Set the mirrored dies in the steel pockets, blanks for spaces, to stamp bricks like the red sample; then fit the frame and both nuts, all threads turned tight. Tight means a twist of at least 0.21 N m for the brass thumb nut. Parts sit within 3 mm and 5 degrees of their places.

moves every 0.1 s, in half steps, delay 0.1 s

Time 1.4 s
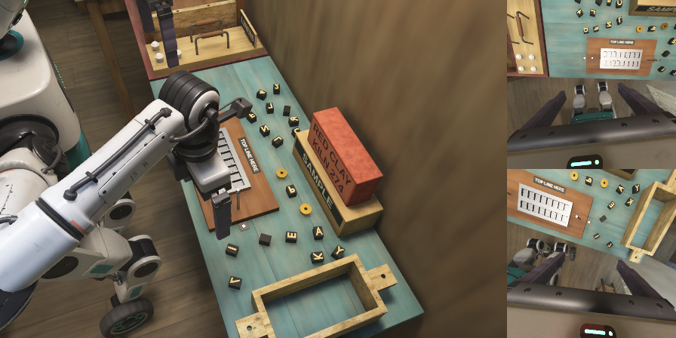C555 R484649336500600500551500414128e434593280 L453631427500600500551500414128e396576474

hold
B501500496
B504500485
B508500470
B513499455
R499500498 L501500497 B516499444
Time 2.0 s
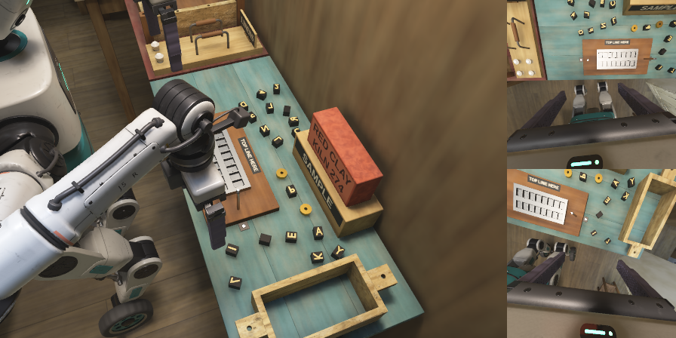C555 R482649328500600500543500410128e428593277 L459631422500600500543500410128e406576473

B518499436
R499500498 B519499431
B519499429
B518499431
B517499437
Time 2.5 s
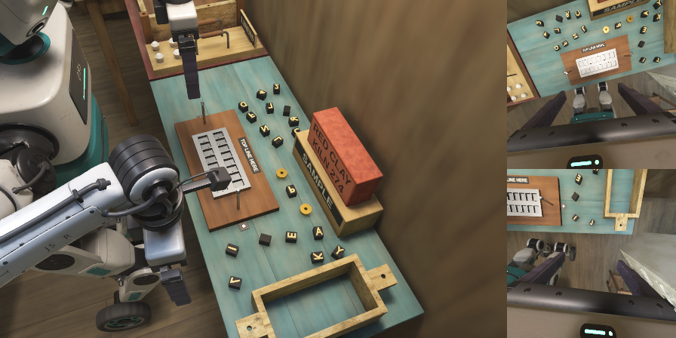C555 R472649305500600500519500402128e406593269 L474631401500600500519500402128e436576464

L500500500 B515499445
B512499456
B508500470
B504500485
R501500504 L499500504
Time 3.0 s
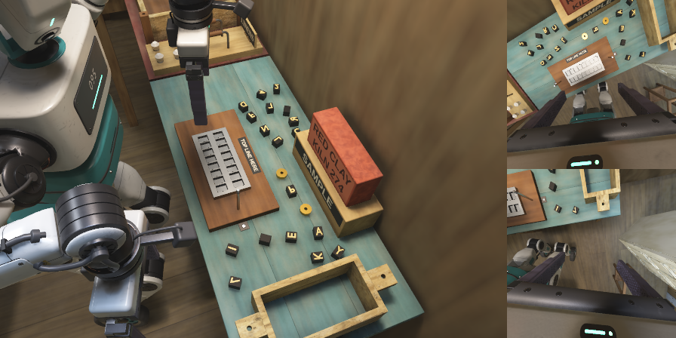C555 R463649293500600500504500400128e393593267 L480631388500600500504500400128e451576456

hold
L500500500
hold
hold
hold
R501504504503494497460
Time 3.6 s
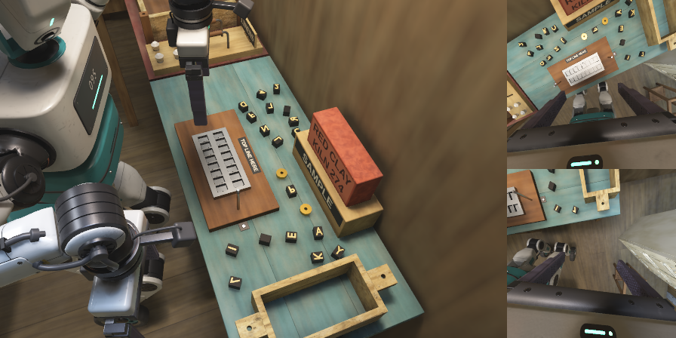C555 R464649293500600500504500400128e394593267 L480631388500600500504500400128e451576457

R500508506510486492460
R505514513517474488460
R509518520520464484500
R517518530519458481460
R522516539518454479460
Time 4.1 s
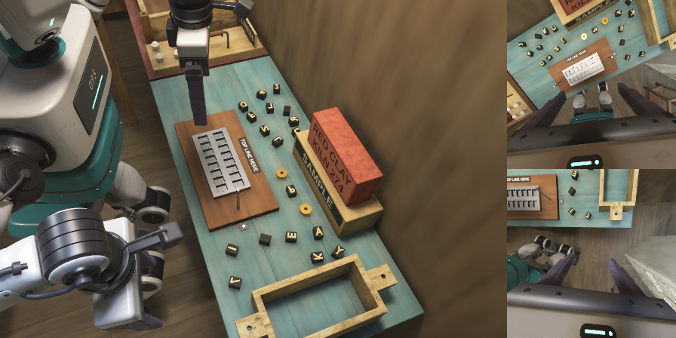C555 R466652298511598516532512406088e391607261 L480631388500600500504500400128e451576457

R526514544518454479460
R531512546516452479460
R534508547512452479476
R534504549510452480500
R533502550506452481500
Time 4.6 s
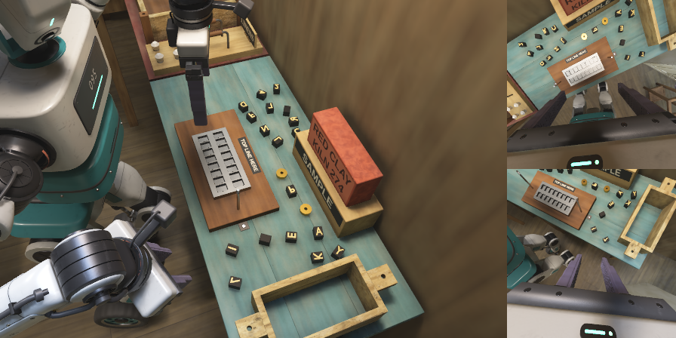C555 R474655311517592536573513433048e398619258 L480631388500600500504500400128e451576457

R533500550502452482500
R534498549500452483500
R532496548497454484500
R529494547493454486500e611566531
R527494546489452487500e597526536
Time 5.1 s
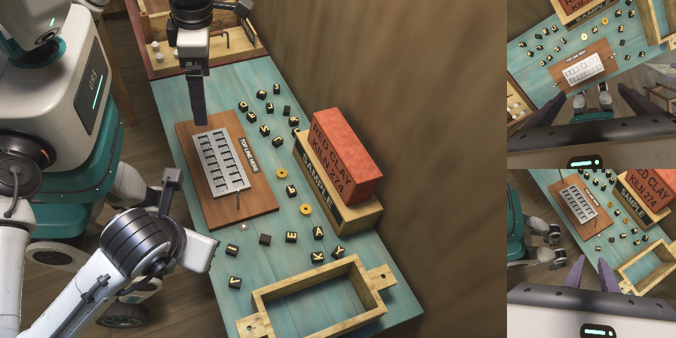C555 R483654324513590542596500472032e426640261 L480631388500600500504500400128e451576456

R525492540486452490500e587500537
R521488535482454491500e579482538
R517486530478454493500e570470537
R515482524474454492500e561450536
R511476519470454494500e545422531 Le500502500
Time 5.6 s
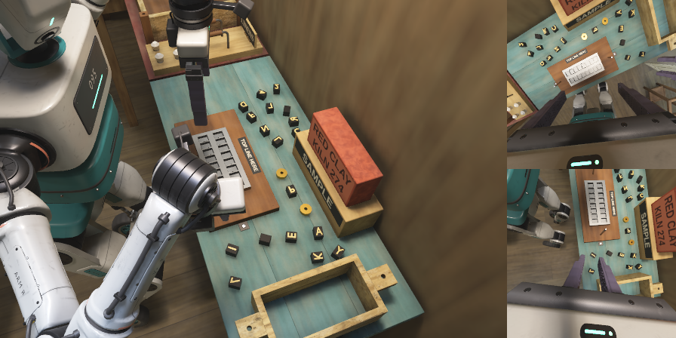C555 R488651334503596528598491519032e447634272 L480631388500600500504500400128e451576457

R507468514469458496500e528404526
R501466510470464498500e516400526
R498470505472472499500e507410527
R498478501480482498500e500438519
R499486498489490500500e498462511
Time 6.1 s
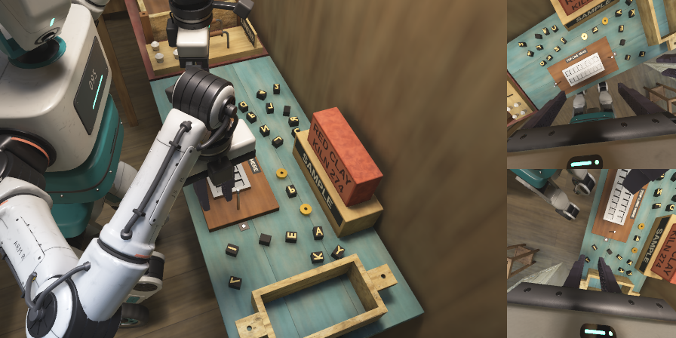C555 R489643336500600502587499549032e452610279 L480631388500600500504500400128e451576456

R499494498496496499500
R500498500
hold
hold
L505506515500500500460
L510516535500498500460
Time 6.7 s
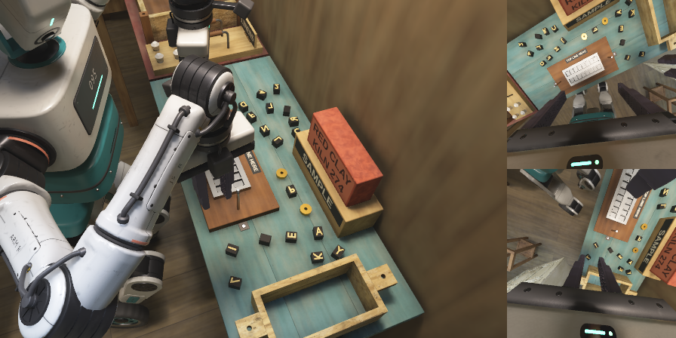C555 R489642336500600500586500551032e452608280 L480631388500600500504500400128e451576458

L518538557500490500460
L525560576500484500460
L526576586500480500460e503524580
L528582590500478500460e498526579
L528582590500478500470e499532575
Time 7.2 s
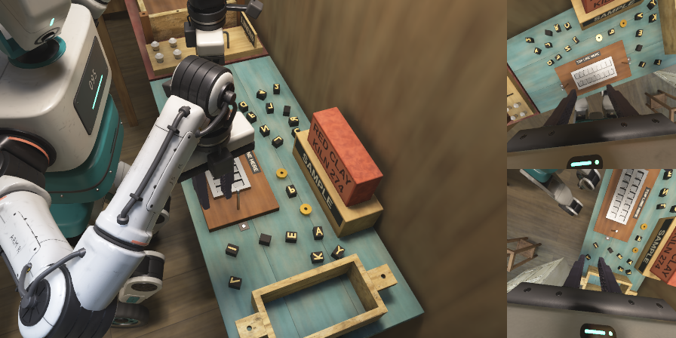C555 R489642336500600500586500551032e452608280 L485646407500600500517500401052e452582477

L527584588500478500500e497536569
L527584588500478500500e495536563
L528584590500480500500e493538560
L528584590502480499500
L527586588502478499500
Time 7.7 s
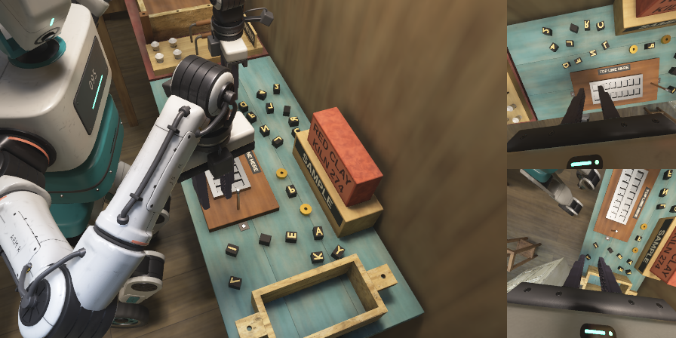C555 R489642336500600500586500551032e452608280 L493669432500600499537499407033e451593495

L527586584500478500500
L526584580500482500500
L519576561502490499500e498534524
L511564536502496499500e502524512
L505538515e505514502
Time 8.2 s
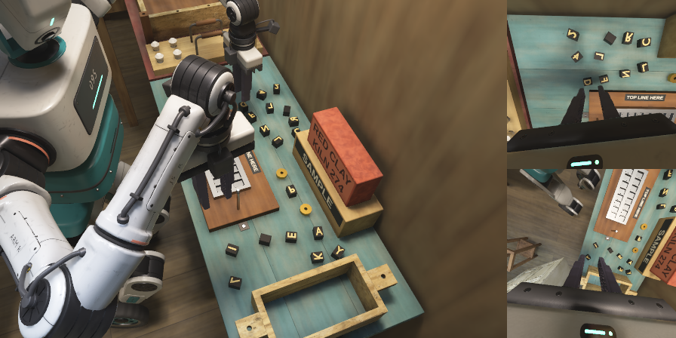C555 R489642336500600500586500551032e452608280 L499692452499600500550500414033e450604505

L501516504
hold
hold
hold
hold
L500510500500496500500
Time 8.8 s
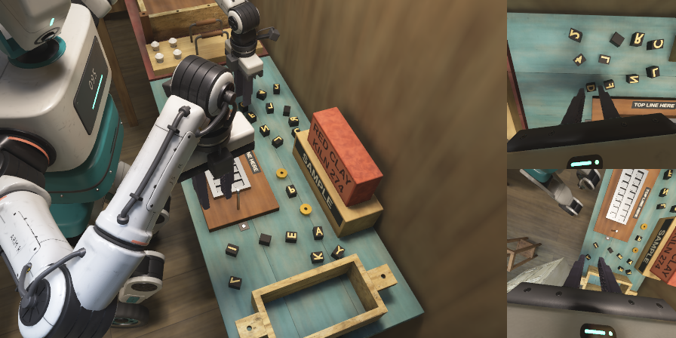C555 R489642336500600500586500551032e452608280 L499695453500600500551500414033e450604505

L501522502500494500500e504520505
L501530502500496500500e505530509
L503530501e506526506
L502522499e506514500
L499512498
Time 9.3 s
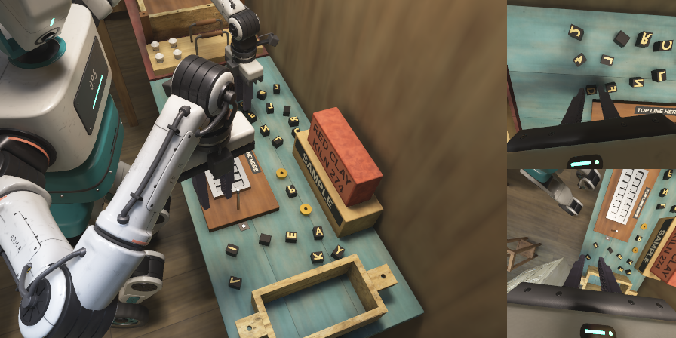C555 R489642336500600500586500551032e452608280 L500702453500600500553500415033e452610505

R500500500 L500506500
hold
hold
hold
L500500500500498500467
hold
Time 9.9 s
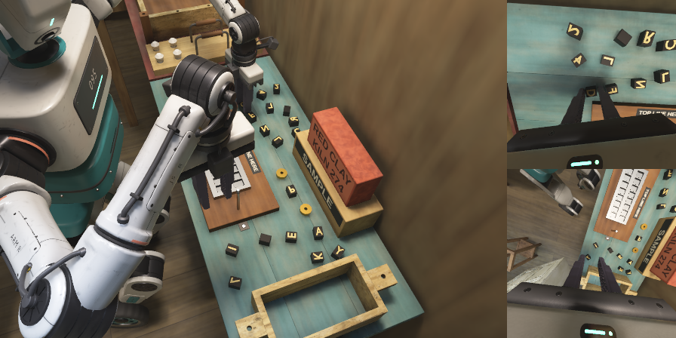C555 R489642336500600500586500551032e452608280 L500703453500600500553500415033e452610505

hold
hold
hold
hold
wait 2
L499482498500502500500
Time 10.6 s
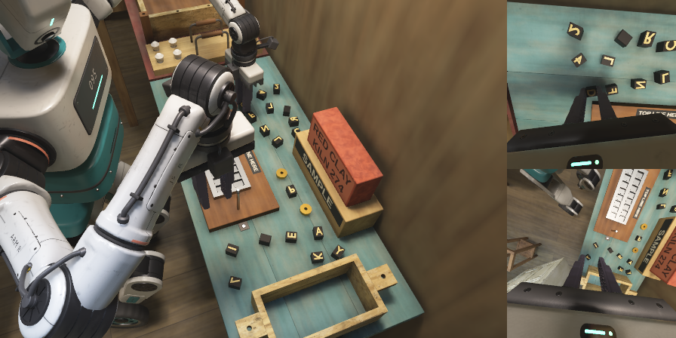C555 R489642336500600500586500551032e452608280 L500703453500600500554500416025e452610505

L498462494500508500500
L497442473500534500500
L493432445500564500500e512472473
L492440416500584500500e526472453
L489458396501594502500e539482437
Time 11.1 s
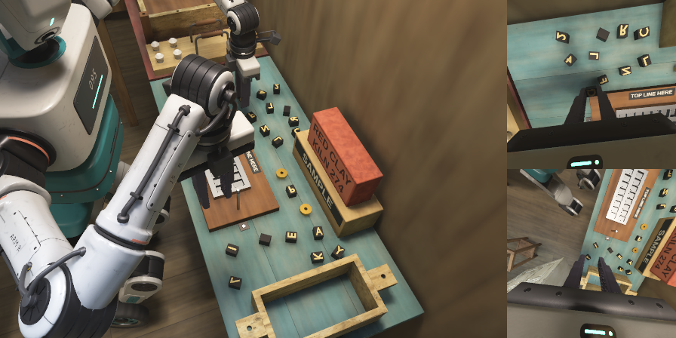C555 R489642336500600500586500551032e452608280 L499690445500600500522500403025e454604500

L489474385501600502500e546492426
L488484381500600500500e546498420
L487490379498600501500e542506415
L488494381498600501500e538510410
L487500386498592501500e533514408
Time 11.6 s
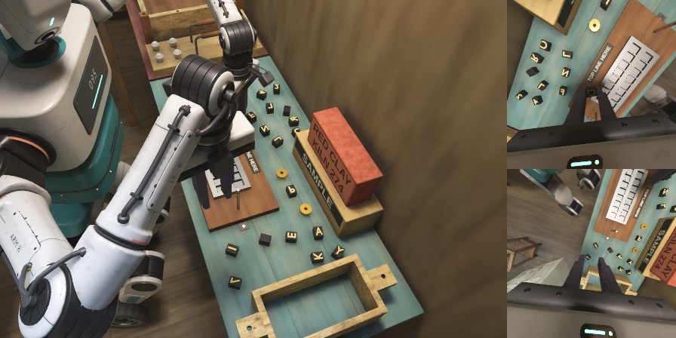C555 R489642336500600500586500551032e452608280 L495684413499600501434500425025e466604477

L488508394500580500500e526518412
L492522422499550498500e517520435
L497532456497518499500e510518463
L500524483
L501512496
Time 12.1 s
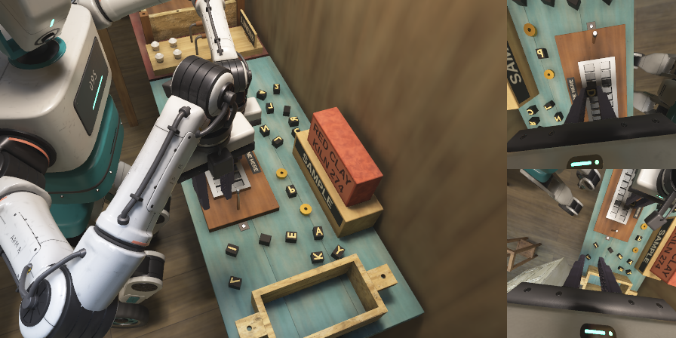C555 R489642336500600500586500551032e452608280 L493689392499600501406500465025e471609461

L500504500500500500500
hold
hold
L501512502
L501524504
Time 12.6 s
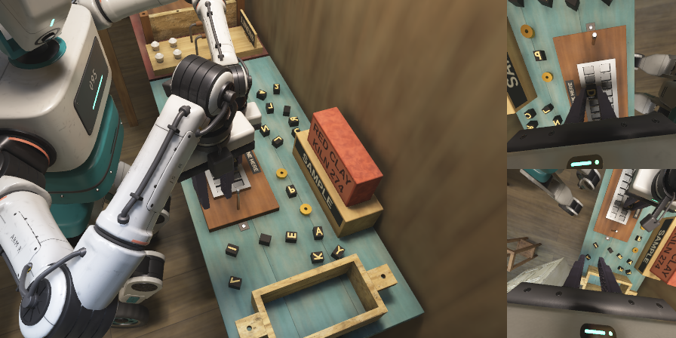C555 R489642336500600500586500551032e452608280 L493690392500600501406500465025e471610461

L499524503
L498520501
L500518500
L500516500
hold
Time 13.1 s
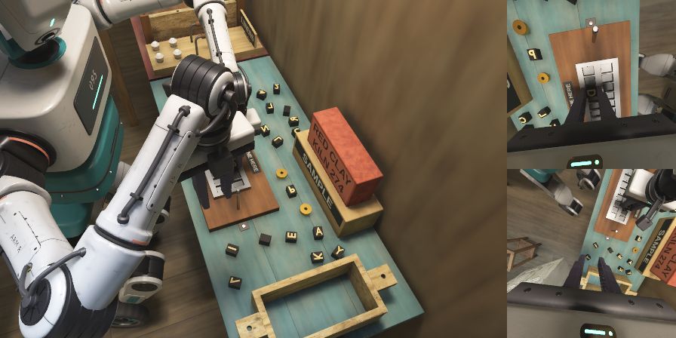C555 R489642336500600500586500551032e452608280 L493696392499600501406500465025e472613461

L500502500
hold
hold
L500502500500500500510
L500502500500500500508
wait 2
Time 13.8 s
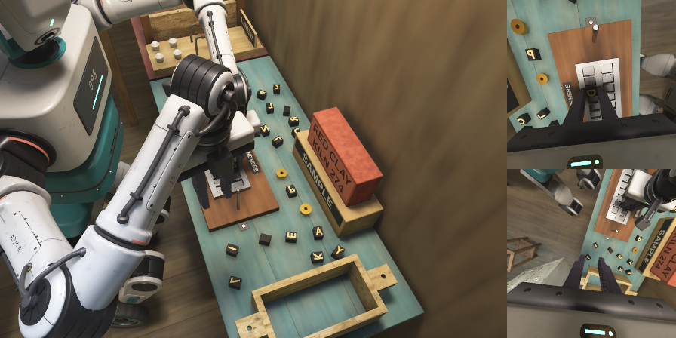C555 R489642336500600500586500551032e452608280 L493697392500600501406500465035e472613461

L500492500
L500478500
L509464507500510500500
L522454520500530500500
L543460538500554500500e494488525
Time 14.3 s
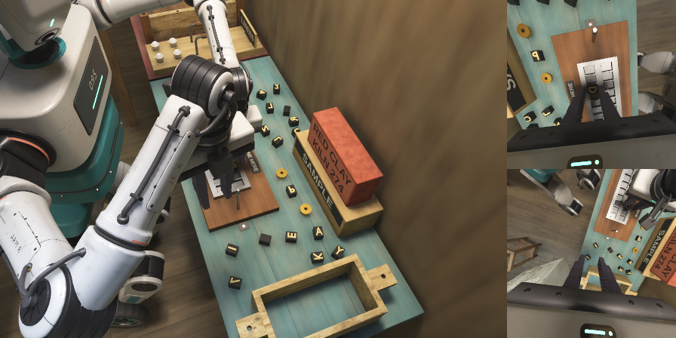C555 R489642336500600500586500551032e452608280 L495690394500600501403500475033e471611463

L564474556500576500500
L576488566500588500500
L580498569500594500500
L580506569500592500500e500522523
L576516566500588500500e501522515
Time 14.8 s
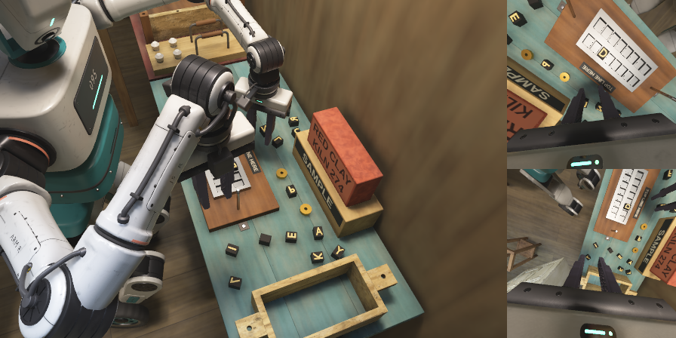C555 R489642336500600500586500551032e452608280 L515687411500600500415499552033e471615471

L561528553499570498500e503526509
L537540532499538498500e504528505
L515538514499514498500e504520501
L506522504
L502506499
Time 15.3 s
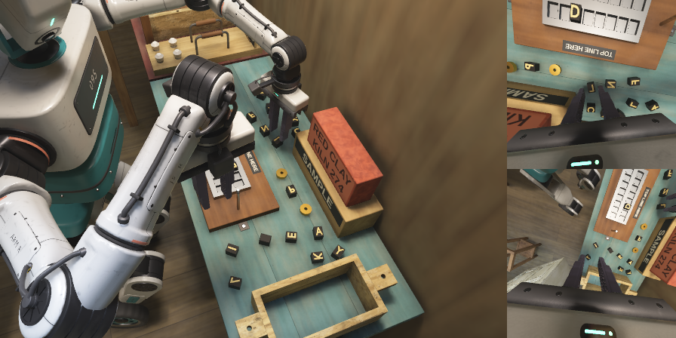C555 R489642336500600500586500551032e452608280 L525695420500600500437500578033e471621473

hold
hold
hold
L500512500
L500524500500496500500
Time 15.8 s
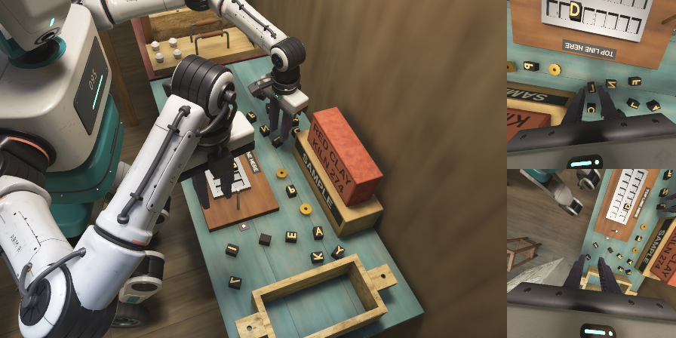C555 R489642336500600500586500551032e452608280 L525696420500600500437501578033e472621473

L501530502
L500530500
L500522500
L500512500
L500506500
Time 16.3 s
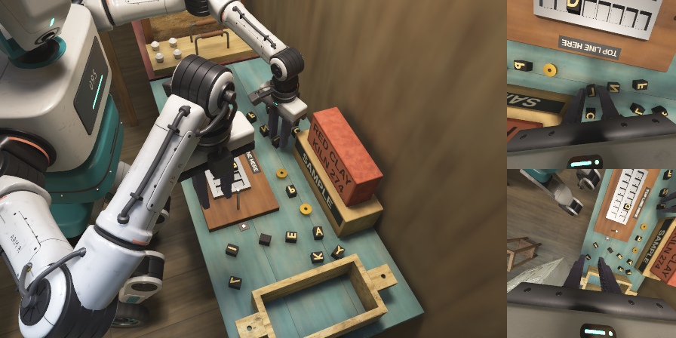C555 R489642336500600500586500551032e452608280 L525703420500600500436500577033e472625473

hold
hold
hold
L500498500500500500467
hold
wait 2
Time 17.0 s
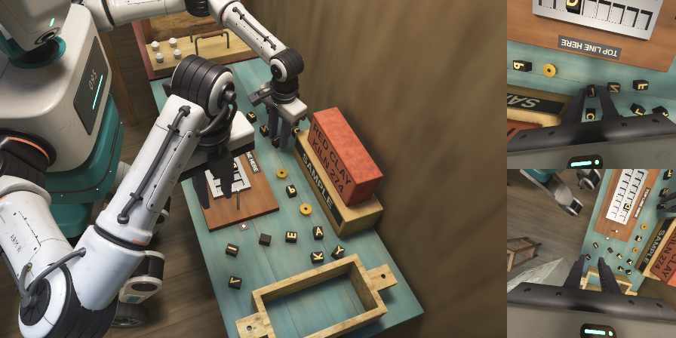C555 R489642336500600500586500551032e452608280 L525703420500600500436500577026e472625473

hold
hold
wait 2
R517506500500498500500e501494504 L500482500500496500500
R540516501499496498500e503486508 L497464499500488500500
R570538501498492494500e505480513 L488448491500456500500
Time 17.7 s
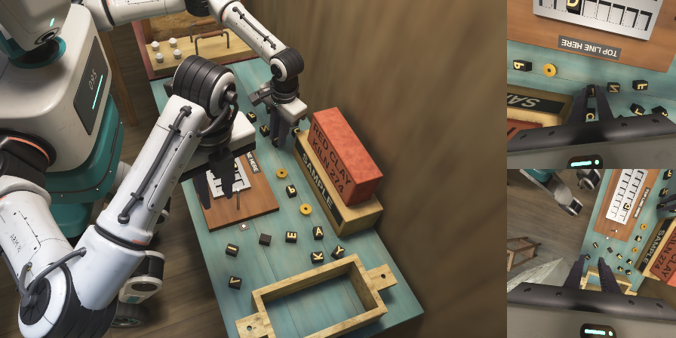C555 R491643336500600500586500552032e452607281 L525700420500600500434501575019e472623473

R593560499496486489500e513488519 L477442483501422502500
R608572498495482487500e525506523 L465450472501404502500
R612576499495482485500e532520525 L456462465500398500500
R612580499497480484500e535530526 L451474462500396500500e494466496
R612580499497480484500e537542527 L446480462501396502500e494468489
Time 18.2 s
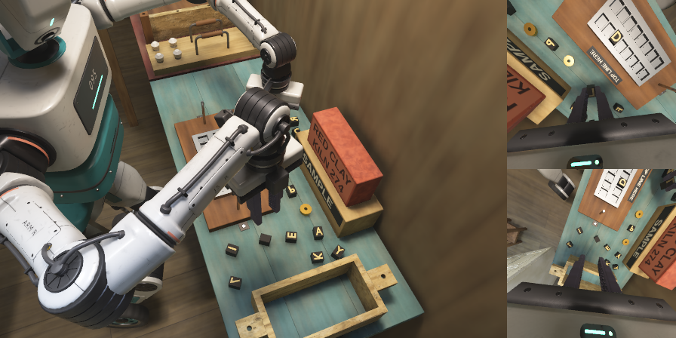C555 R518661336510599497577494563032e459609288 L516688413501600500400501506019e470613473

R613580501496480482500 L446486460501394502500e493468487
R613580502498480482500 L446490460501394502500e495472485
R611582501498480484500 L446492460498394501500e494470483
R602584500499482485500 L445494458498396501500
R577578501500488489500 L445494458500396500500
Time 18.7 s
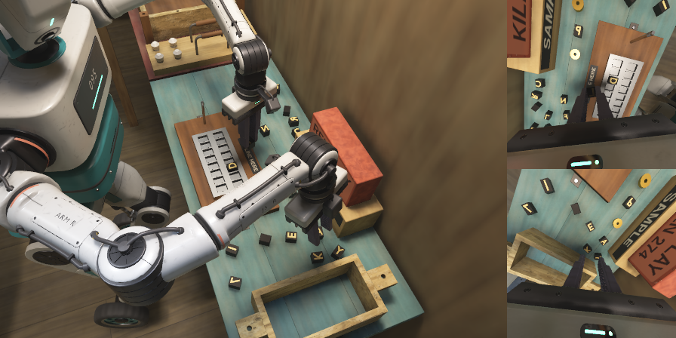C555 R548683336523597498563487577032e470621299 L501684402501600500441501419019e468605468

R549566502500494494500 L444498461501394502500e492470471
R523542500 L443502459498396501500e489466470
R507518502 L446506460498406501500e491472469
R500504500 L455520467498438501500e496486472
L469532477500472500500
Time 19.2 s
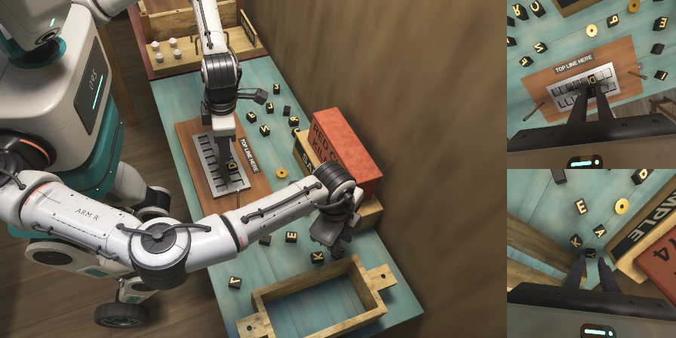C555 R557695336527596499559485579032e472626303 L486685391500600500528500404019e466597459

L485526488
L497512497
L500504500498500501500
hold
hold
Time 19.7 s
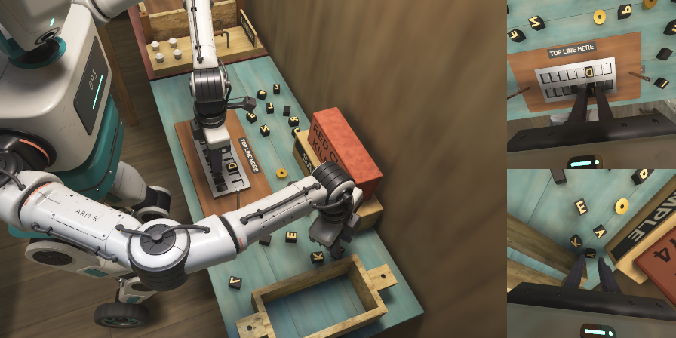C555 R557695336527596499559485579032e472626303 L483690388500600500534500406019e467599458

R503512501500502500500 L500512500
R503524501 L500522500500498500500
R501530502 L500524500
R500528500 L500520500
R500522500 L499518498
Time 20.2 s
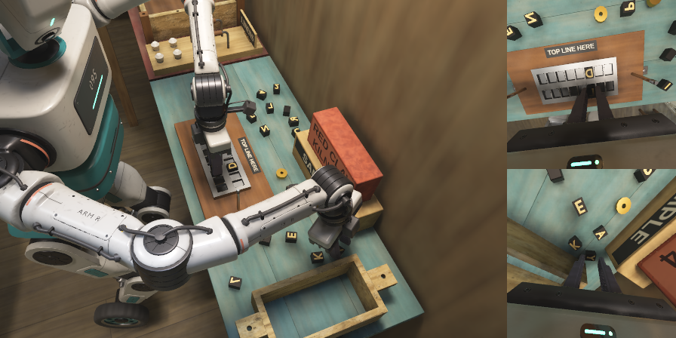C555 R558700337527596498560485579032e473629304 L483694388500600500535500406019e468601457

R500514500 L500516500
R500506500
L500502500
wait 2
R500500500500500500467 L500504500500500500514
hold
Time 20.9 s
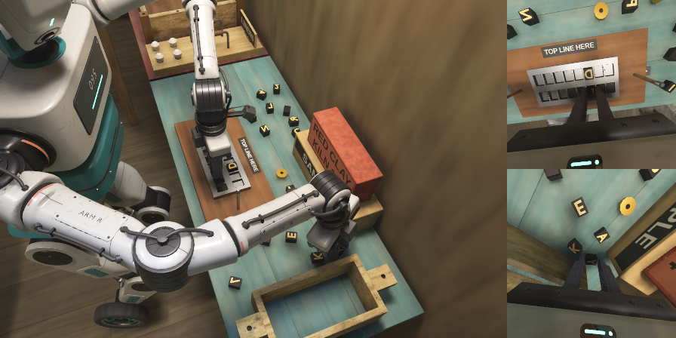C555 R557702337527596498560485579032e473630304 L483697388500600500535500406019e469602457

hold
hold
hold
hold
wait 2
R500484500 L500484500
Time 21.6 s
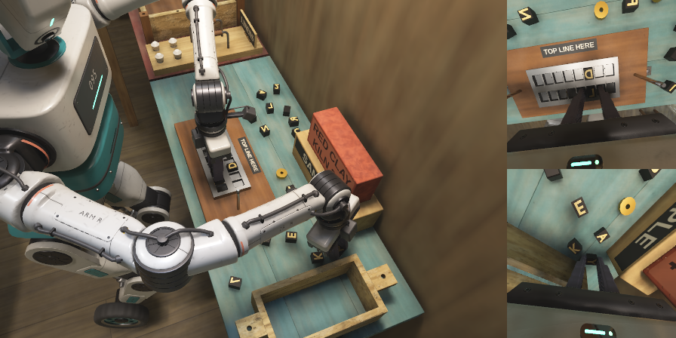C555 R557702337527596498560485579026e473630304 L483697388500600500535500406033e469602457

R494464502500502500500 L504468505
R474440509500506500500 L519462523501504497500
R448428521498508501500e484452474 L537466544501508497500
R422436536497512503500 L557476571501516497500e491494558
R403454551496516506500 L572486591501522496500e490500567
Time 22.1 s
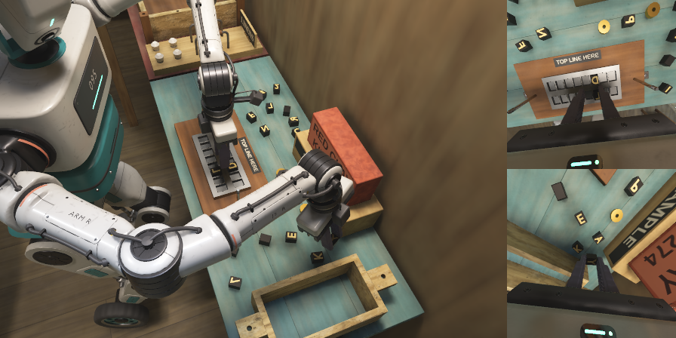C555 R547688341527596496565486575026e469621298 L491689398501600500529500404033e467599466

R399470561496518506500 L579492597502524495500
R399480569498518505500 L579494597502524493500
R401488575498518505500 L580498599502526493500
R406490582496518506500 L580500599502526493500
R410494587498518505500 L581504597502524493500e488518544
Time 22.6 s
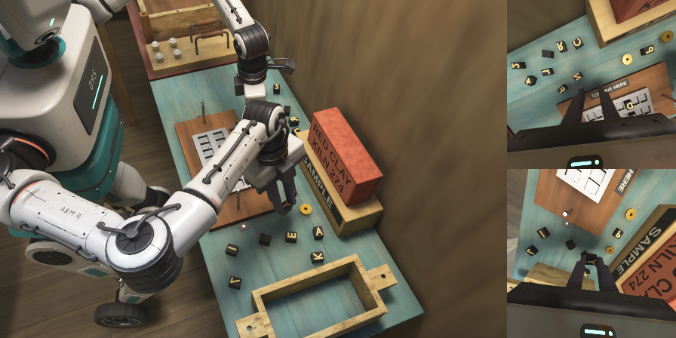C555 R520682360522597488577490563026e470615302 L512688425507600500505500400033e464605484

R413496590498518507500 L581504597502524493500e490518537
R418498593498518507500 L578508594502524493500e492524532
R423500599498518505500e521484590 L571516587500520494500e496528525
R428502602498518505500e518488598 L552526562501512496500
R432502602498518505500e513494604 L530532536
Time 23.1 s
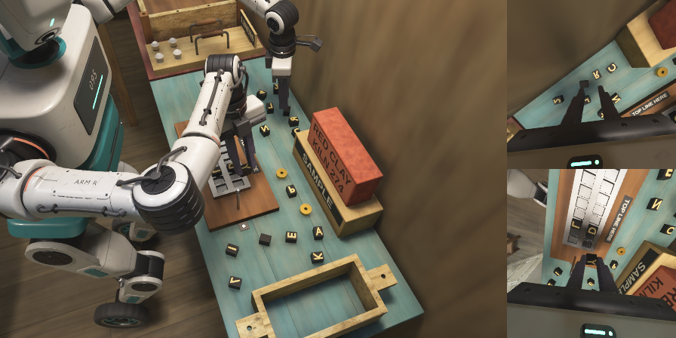C555 R500682383516597482586495551026e475612318 L531690447511599498488500401033e462610491

R439504604499518504500e506500608 L513526512
R445508608499518504500e499506611 L503512501
R454512610499514504500e491512611
R464518604501510502500e483516603 L500500500
R478528576
